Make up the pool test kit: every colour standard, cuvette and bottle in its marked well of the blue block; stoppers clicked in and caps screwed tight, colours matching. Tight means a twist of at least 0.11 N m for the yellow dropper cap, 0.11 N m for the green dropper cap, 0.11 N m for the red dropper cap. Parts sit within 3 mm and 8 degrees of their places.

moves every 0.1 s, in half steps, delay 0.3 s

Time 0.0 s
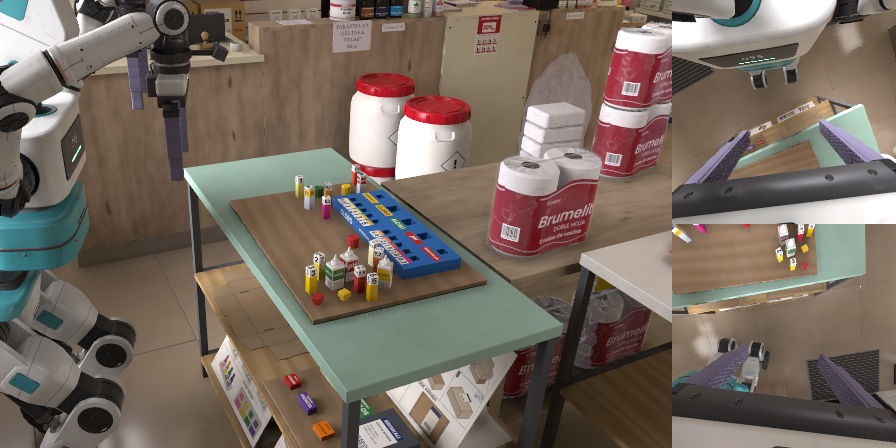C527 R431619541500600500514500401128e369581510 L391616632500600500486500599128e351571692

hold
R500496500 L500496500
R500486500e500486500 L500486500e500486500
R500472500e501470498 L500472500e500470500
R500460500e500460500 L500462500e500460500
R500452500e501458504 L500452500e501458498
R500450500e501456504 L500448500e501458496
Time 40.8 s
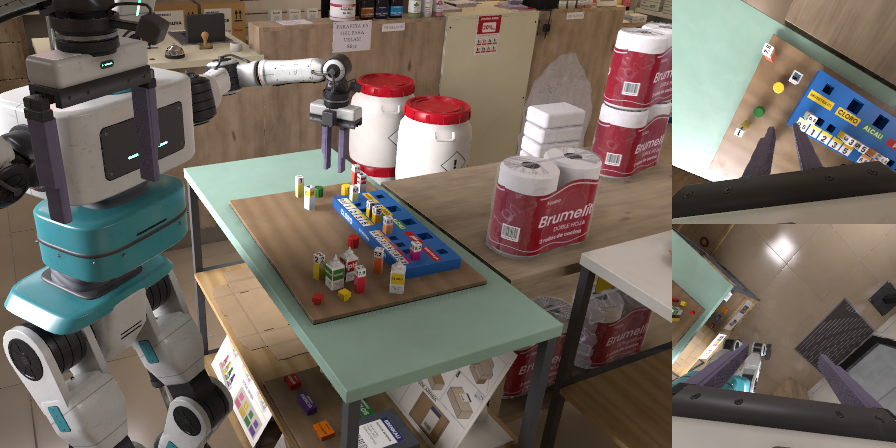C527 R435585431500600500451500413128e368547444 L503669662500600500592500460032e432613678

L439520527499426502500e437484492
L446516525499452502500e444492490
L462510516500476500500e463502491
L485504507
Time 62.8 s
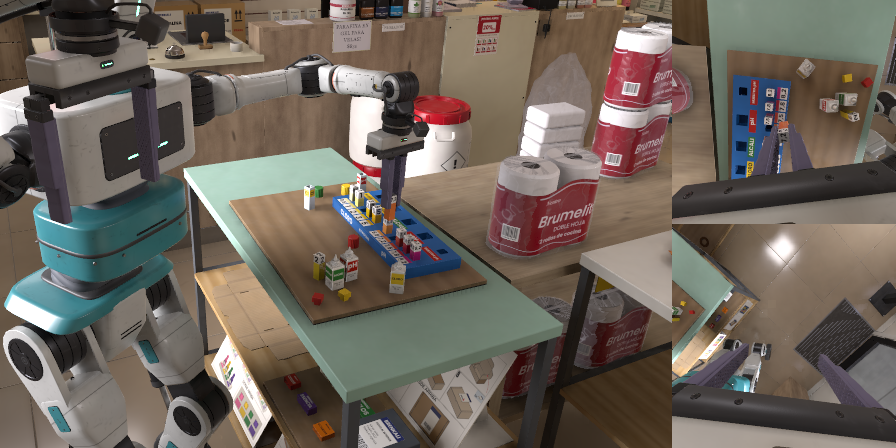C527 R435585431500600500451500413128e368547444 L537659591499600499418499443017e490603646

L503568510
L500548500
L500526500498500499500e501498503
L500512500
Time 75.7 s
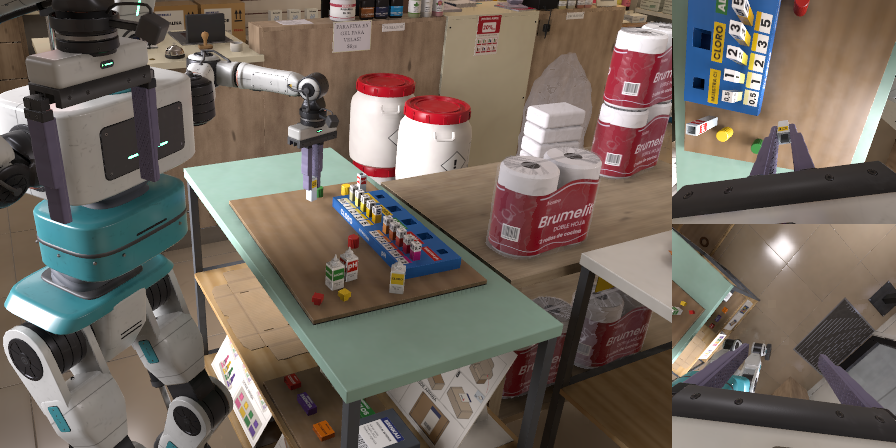C527 R435585431500600500451500413128e368547444 L491676653500600499427500431020e419609678

L612476515502522501500e607490486
L615490517501522498500e604492478
L613510518501520496500
L603532516503520497500
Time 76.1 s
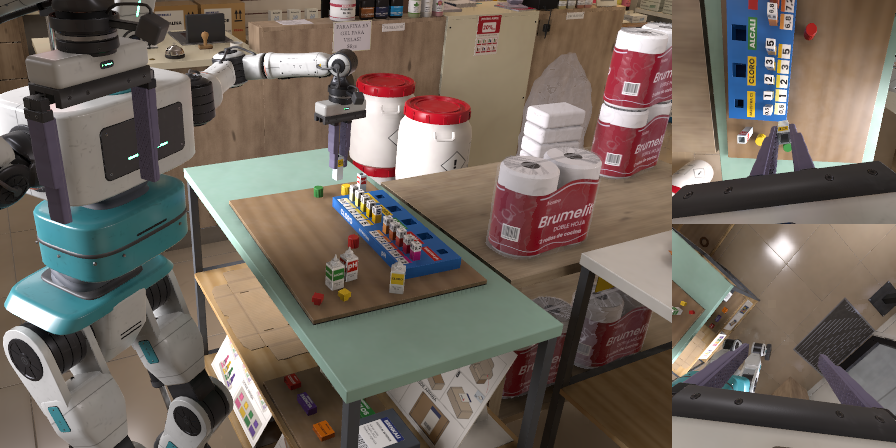C527 R435585431500600500451500413128e368547444 L510663656499600499418498443020e437607677

L572552512503518497500
L540562508503514497500
L515548505
L503528503501502498500
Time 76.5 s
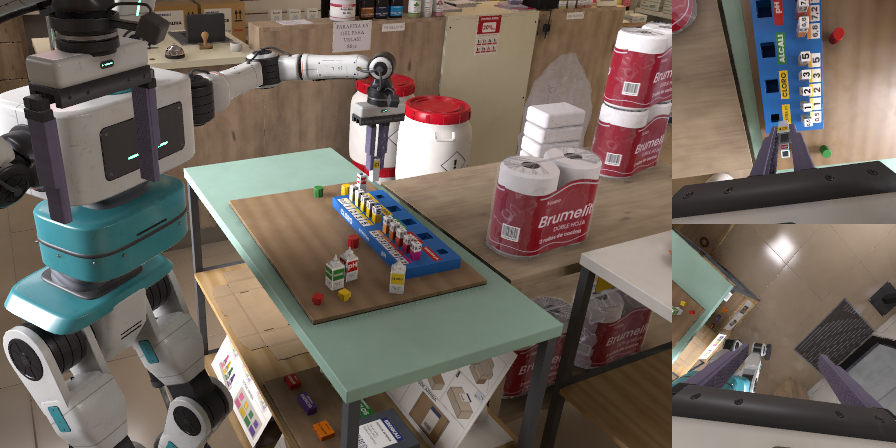C527 R436585431500600500451500413128e368547444 L533667659499600499410498457020e458605671

L500514500
hold
hold
hold
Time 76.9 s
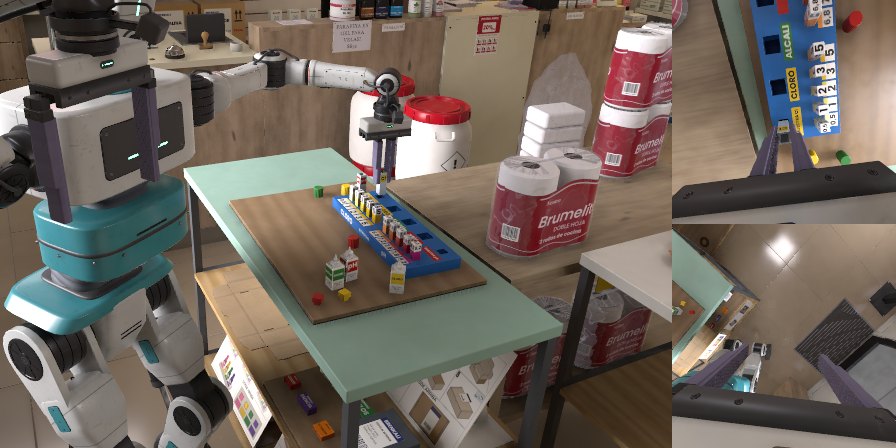C527 R435585431500600500451500413128e368547444 L537676660500600500408500461020e462605669

L500504500
L499512502
L499520502
L500524500
L500524500
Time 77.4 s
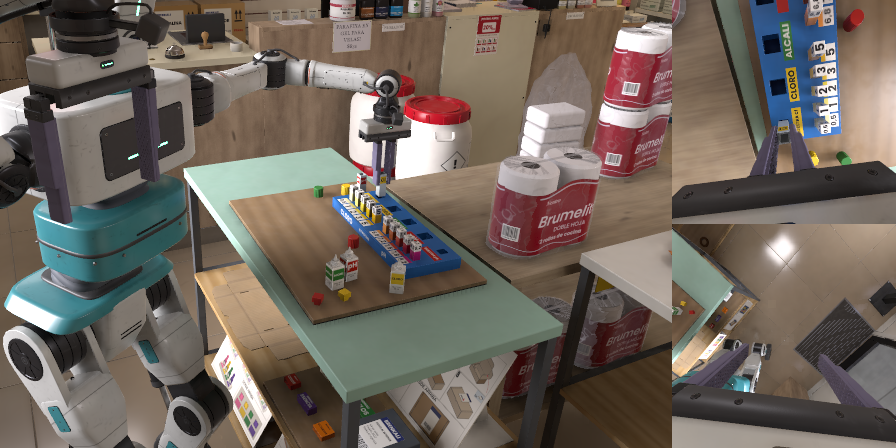C527 R435585431500600500451500413128e368547444 L537677660500600500408500461020e462605670

L500520500
L500512500
L500504500
hold
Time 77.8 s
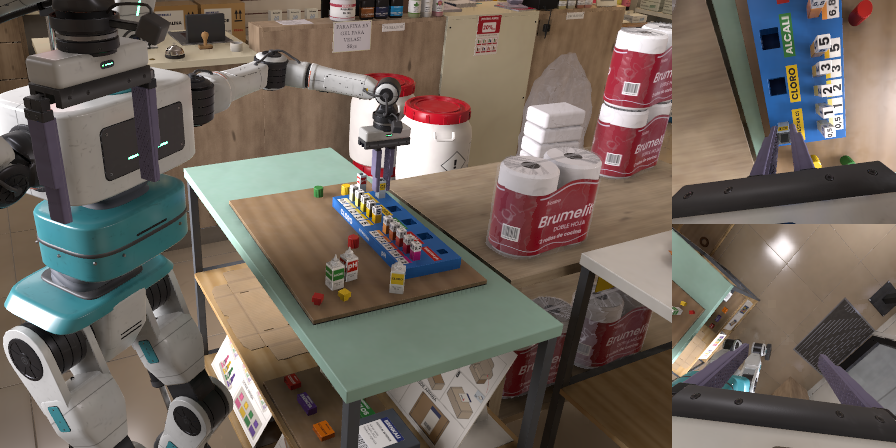C527 R436585431500600500451500413128e368547444 L537682660500600500408500461020e463606669

hold
L500502500500500500515
hold
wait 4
L500482500
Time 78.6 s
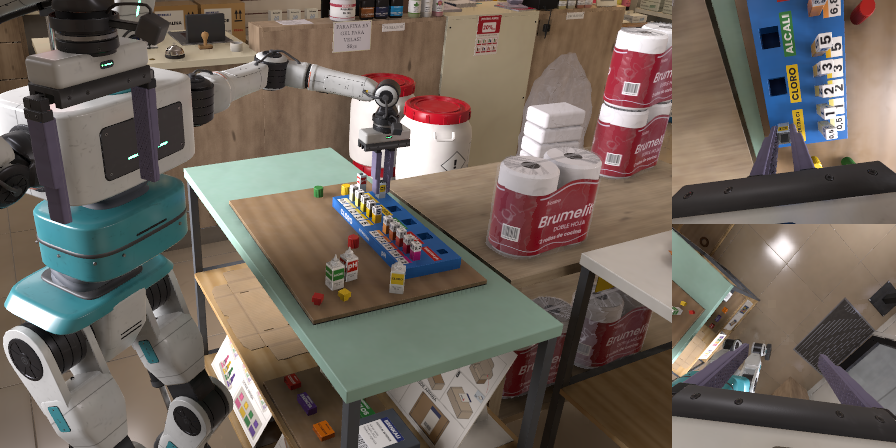C527 R435585431500600500451500413128e368547444 L537683660500600500408500461020e463606669

L499448502
L491420514
L476404532499498502500
L461434554
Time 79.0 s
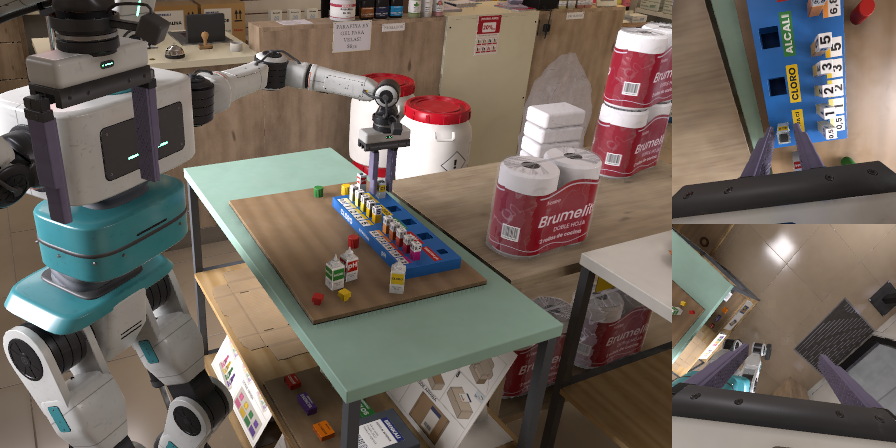C527 R436585431500600500451500413128e368547444 L537682660500600500408500461035e463605669

Re500500500 L448496573500498500500e448508521
L452540568500498500500
L471556538
L488544517
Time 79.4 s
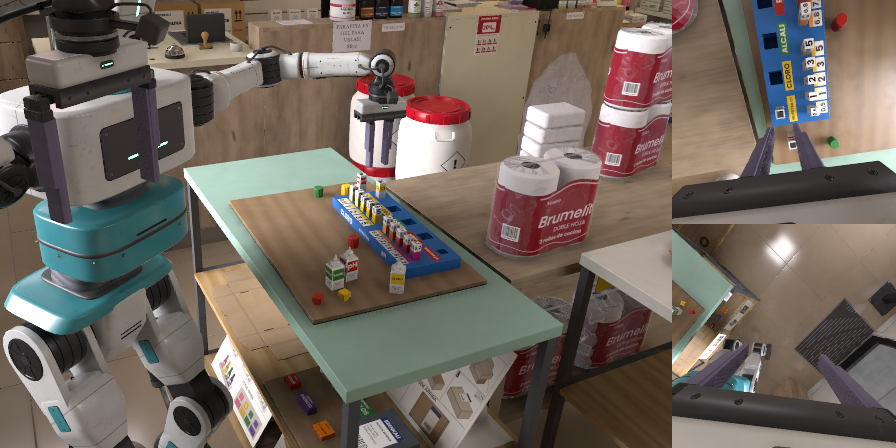C527 R435585431500600500451500413128e368547444 L532664667500600500408500460035e457605672

L496520505
hold
hold
hold
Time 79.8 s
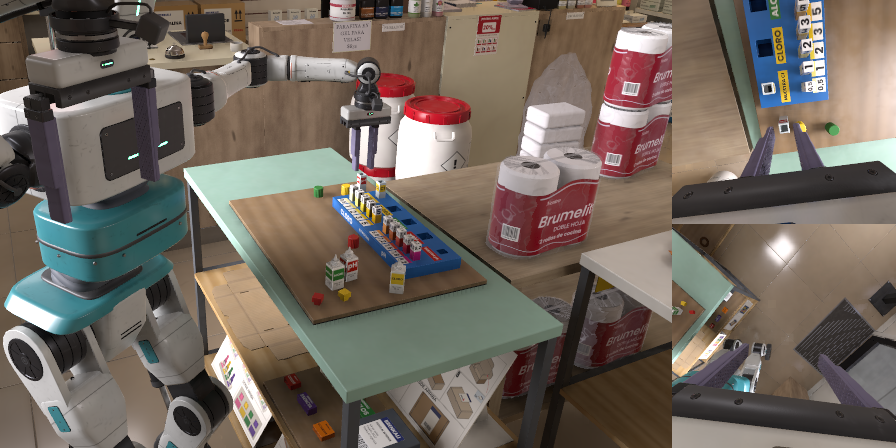C527 R436585431500600500451500413128e368547444 L525674677500600500409500459035e450606675

L500516500500498500500
L500534500
L500540500
L500538500
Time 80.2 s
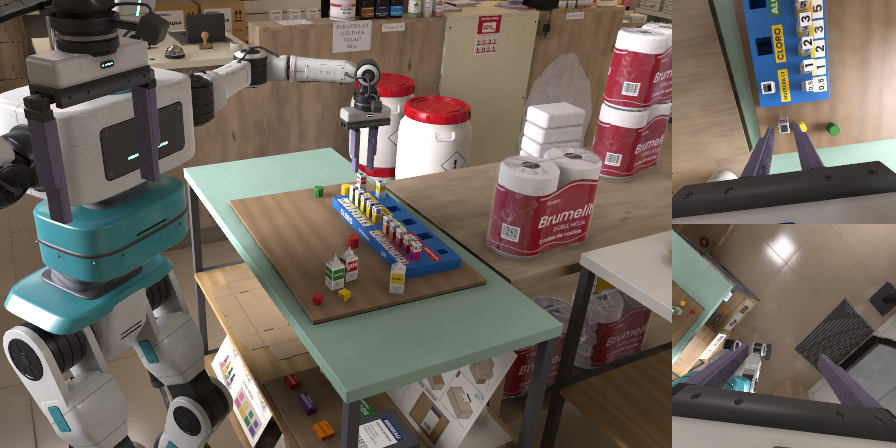C527 R435585431500600500451500413128e368547444 L525675677500600500409500459035e450606675

L501528498
L501518498500500500478
hold
hold
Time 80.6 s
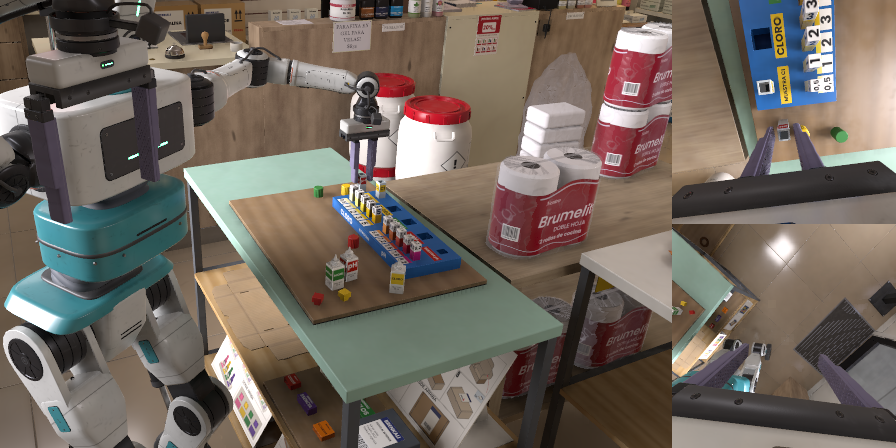C527 R435585431500600500451500413128e368547444 L524683677499600500409499459035e450606675

hold
hold
hold
L500494500
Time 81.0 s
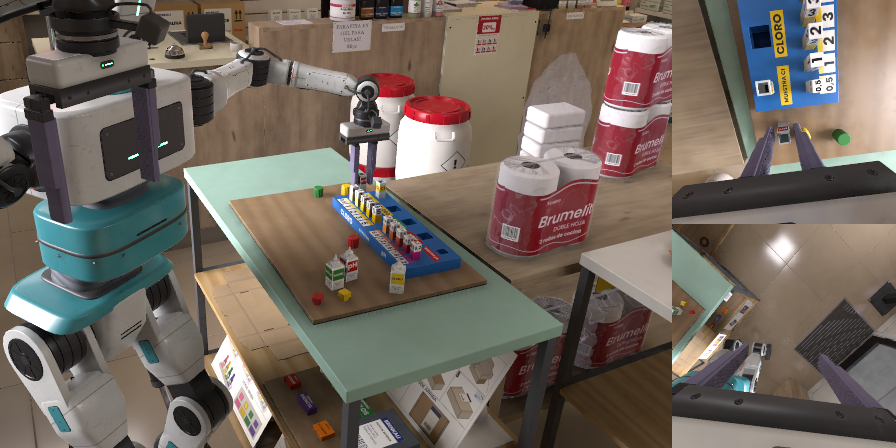C527 R435585431500600500451500413128e368547444 L524685677499600500409499459031e451606674

L501466498500500500492
L505434493e498502499
L511408476e510504497
L520400456e527502491
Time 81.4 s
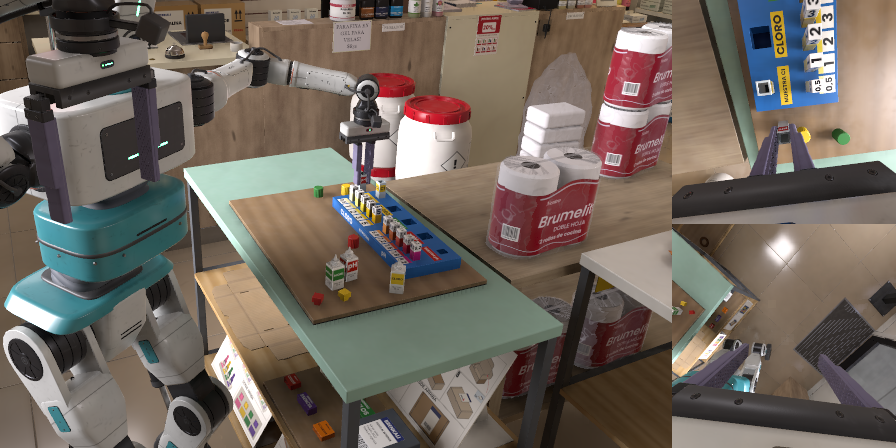C527 R436585431500600500451500413128e368547444 L524683677499600500409499459020e451606674

L535422428499502502500
L549456401
L556488388
L555510384
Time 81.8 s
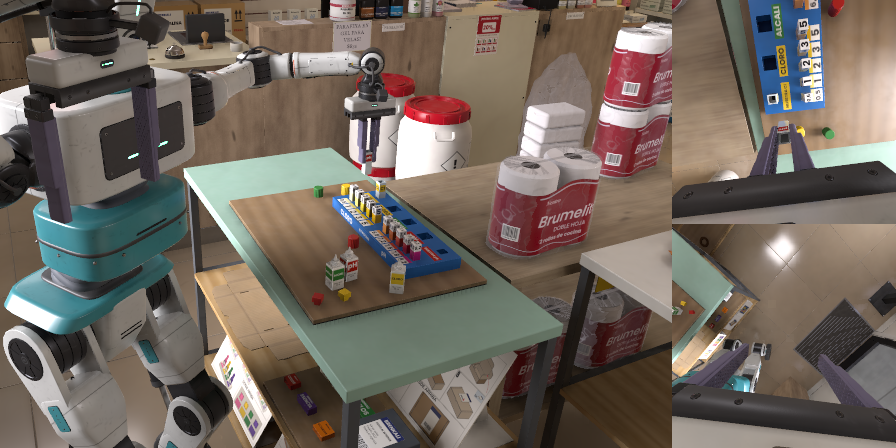C527 R435585432500600500451500413128e368547444 L528664669500600499409500459020e452606674

L555520384
L557522385501502498500
L557522385
L555520384
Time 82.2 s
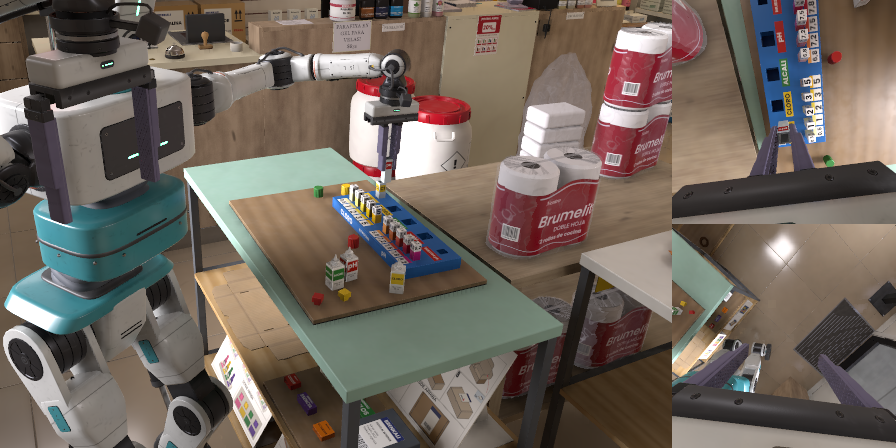C527 R435585431500600500451500413128e367547444 L540662645499600500409499459020e467605667

L554520386
L556520386
L556520386499502497500e563500410
L554522388e556498405
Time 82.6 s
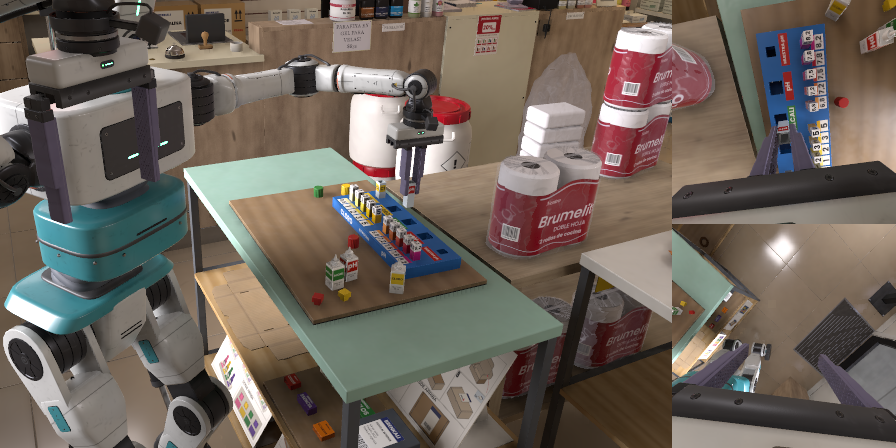C527 R435585431500600500451500413128e367547444 L552667619499600500408499460020e484605654

L546522402
L538522425
L521522459
L506520489
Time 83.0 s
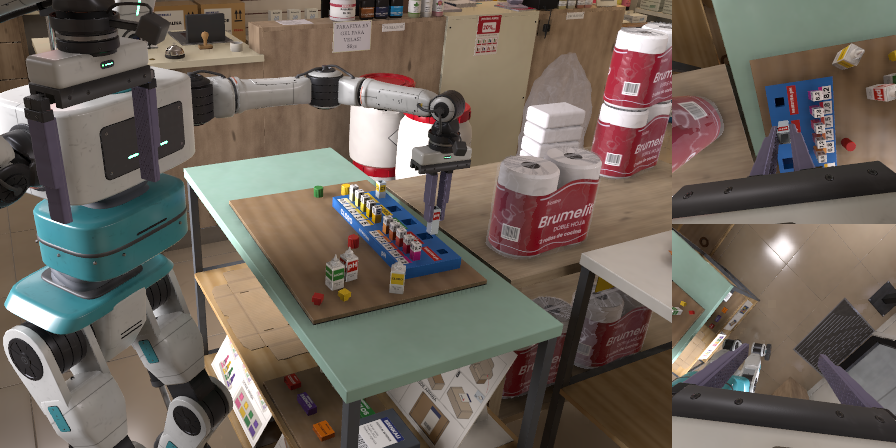C527 R435585431500600500451500413128e367547444 L564672594499600500408499461020e497605633

L501512503
hold
hold
hold
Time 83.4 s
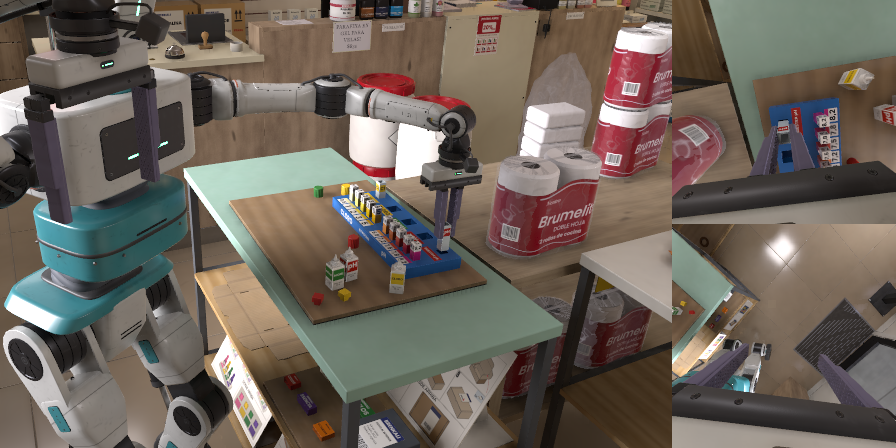C527 R435585431500600500451500413128e368547444 L568676586500600500408500461020e501607622

L500504500
L500510500
L500518500
L500524500
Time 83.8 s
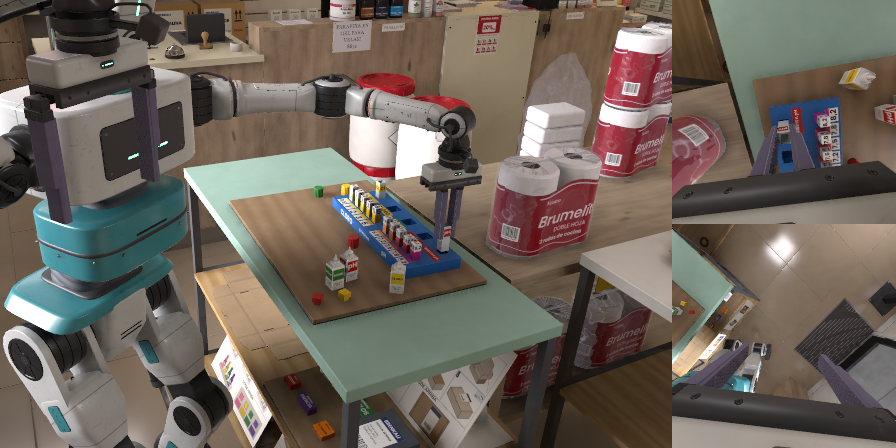C527 R435585431500600500451500413128e368547444 L568676586500600500408500461020e501608622

L500526500
L500522500
L500512500
hold
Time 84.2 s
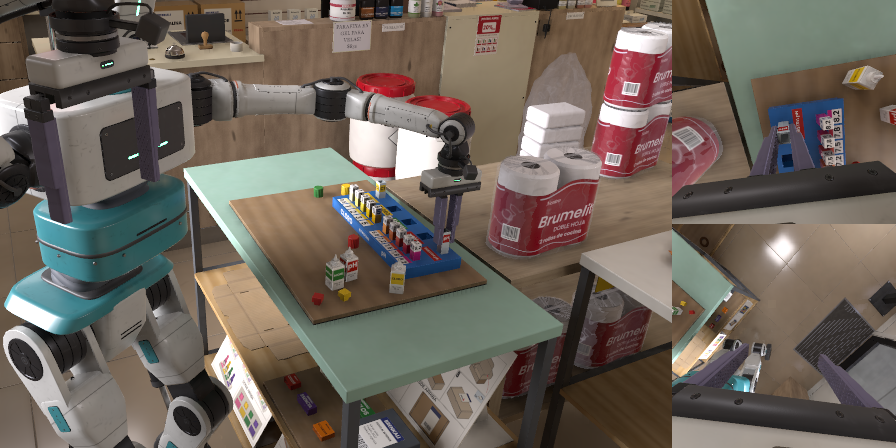C527 R435585431500600500451500413128e368547444 L568681586500600500408500461020e501609622

hold
L500502500500500500515
hold
hold
hold
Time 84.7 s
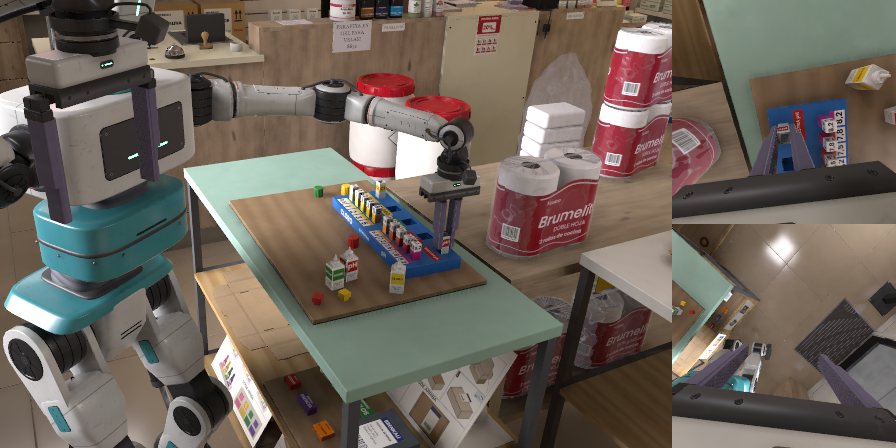C527 R435585431500600500451500413128e368547444 L568683586500600500408500461020e501610621

L500494500
L500470500
L500442500
L497416497499502502500
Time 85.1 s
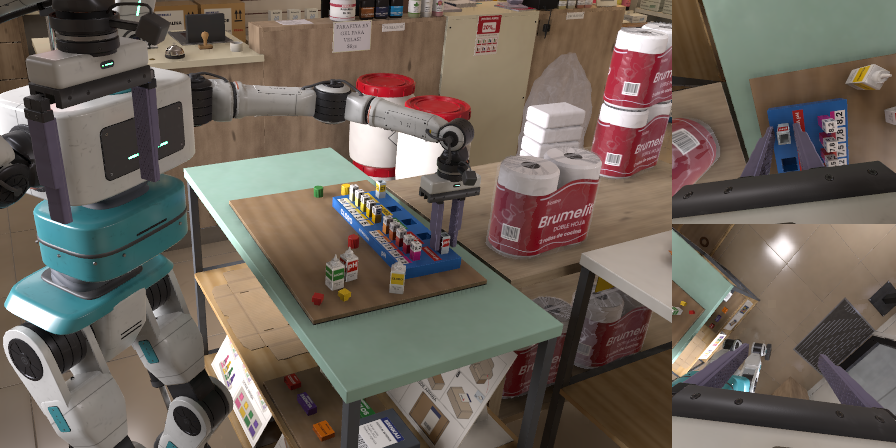C527 R435585431500600500451500413128e368547444 L568683586500600500408500461035e501610621

L491406490499508502510
L466438460500524500500
L438484431502538501500
L426514418502544501500
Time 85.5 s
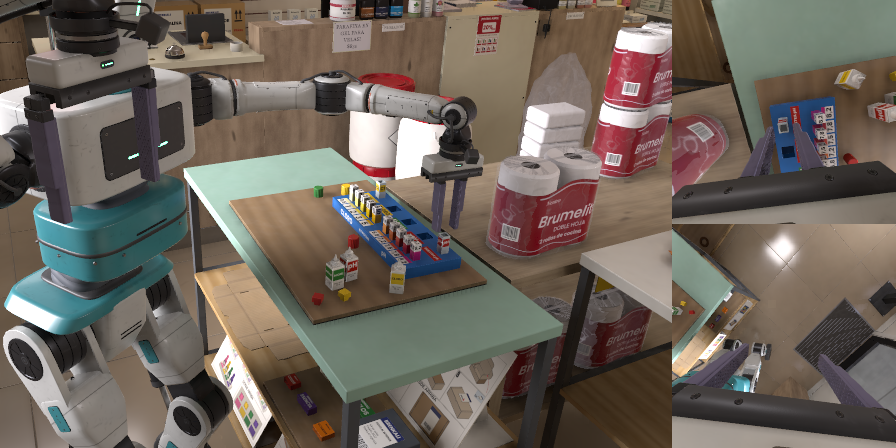C527 R435585431500600500451500413128e368547444 L567669586500600499407499462035e501606622

L424526417500546500500
L425528419499544502500
L432526424499540502500
L447522440499526502500
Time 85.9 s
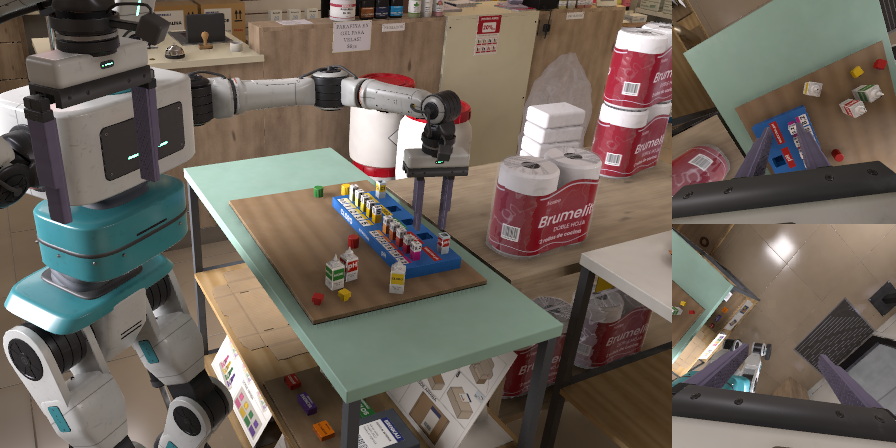C527 R435585431500600500451500413128e368547444 L554665571500600500401500490045e501603624

L462516458499512502500
L478510479
hold
L500500500
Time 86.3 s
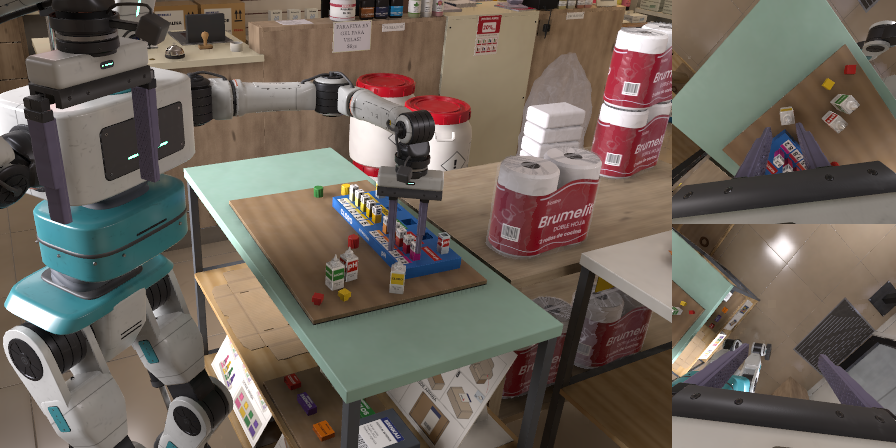C527 R435585431500600500451500413128e368547444 L541670556500600500401500515045e502606621

hold
L501504498
L501526498e500502500
L502548501
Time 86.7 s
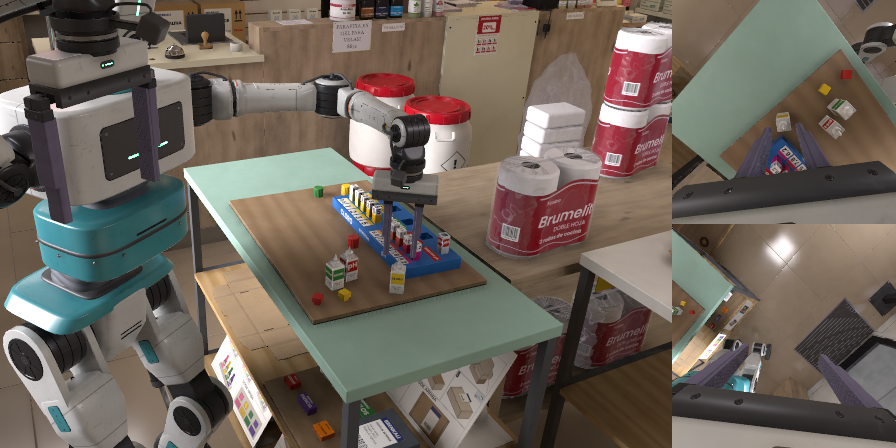C527 R435585431500600500451500413128e368547444 L539671555500600500401500515045e502607620

L502556501
L500556500
L500540500
L500520500498500499477
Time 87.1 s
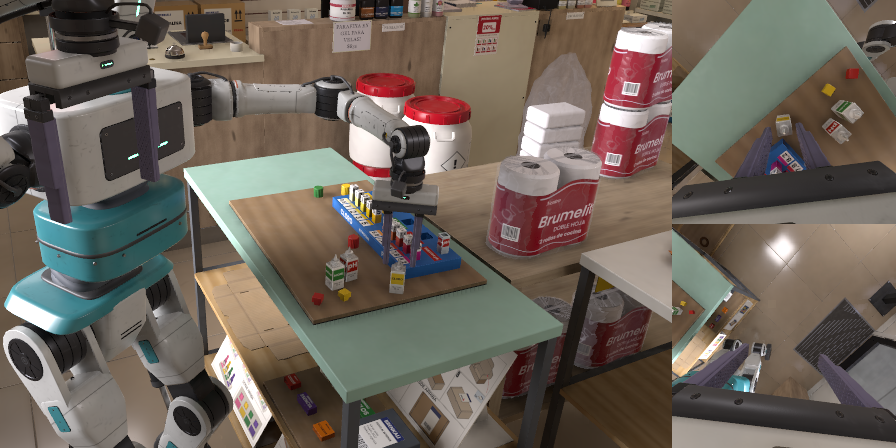C527 R435585431500600500451500413128e368547444 L539678555499600500401499515045e502608620

L500506500
hold
hold
hold
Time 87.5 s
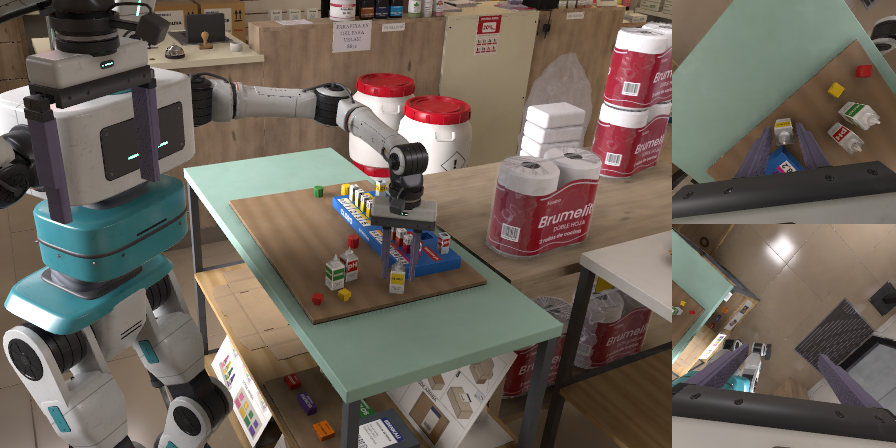C527 R435585431500600500451500413128e368547444 L539685555499600500401500515045e502611620

L500500500
L500496500500500500491
L499472502500498500500
L501442509500494500500
L502420529500488500500
L502414552500484500500
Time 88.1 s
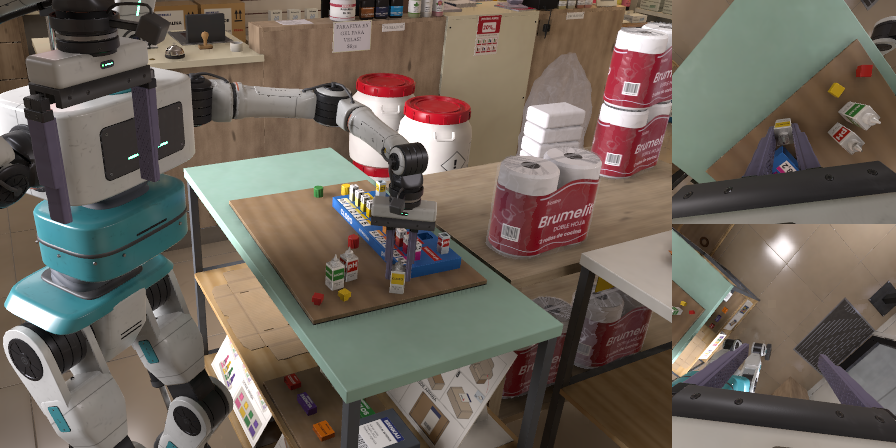C527 R435585431500600500451500413128e368547444 L539685555500600499401500515029e502611620

L504430578499482502500
L506456600501482503500
L506480611502482501500
L505494615502482501500
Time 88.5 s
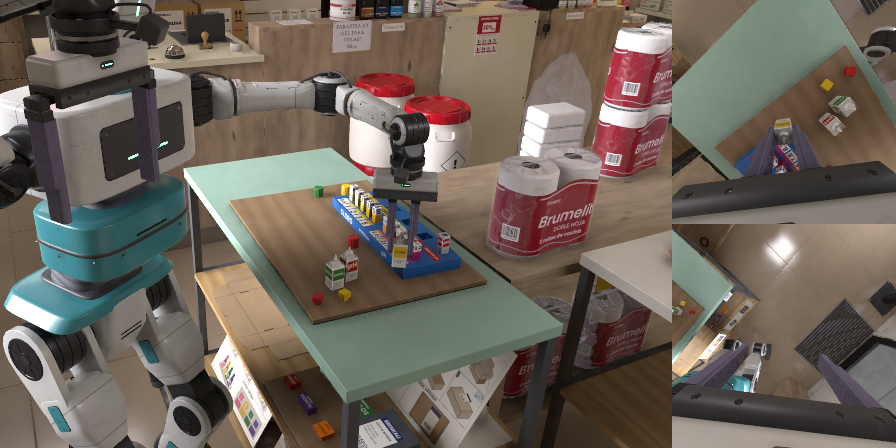C527 R435585431500600500451500413128e368547444 L540669561500600499400500507029e500606626

L506500617502482501500
L507502615502482501500
L507502615500482500500
L507502615500482500500
